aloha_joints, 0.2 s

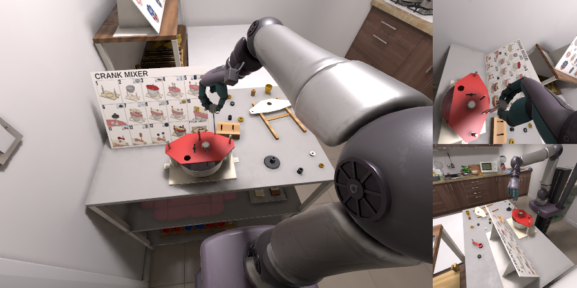R joints -1 0 -1 99 34 63 -67, 456 103 261, 0 1 -100, 56 83 1, 15, tips 15 32 124, 24 63 125, 6 61 125, -10 43 56, -22 42 51. Torso joints 614. Base. Camera 16 145 634, 62 -7 -78, -11 -99 0
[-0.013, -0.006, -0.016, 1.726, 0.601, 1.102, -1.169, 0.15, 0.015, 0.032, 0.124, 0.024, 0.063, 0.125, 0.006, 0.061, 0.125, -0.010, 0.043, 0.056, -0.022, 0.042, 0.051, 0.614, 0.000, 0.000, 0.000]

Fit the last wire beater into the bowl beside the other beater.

[-0.078, -0.114, 0.060, 1.816, 0.572, 1.063, -1.063, 0.01, 0.017, 0.048, 0.119, 0.022, 0.055, 0.123, 0.006, 0.054, 0.122, -0.010, 0.043, 0.055, -0.021, 0.041, 0.051, 0.614, 0.000, 0.000, 0.000]
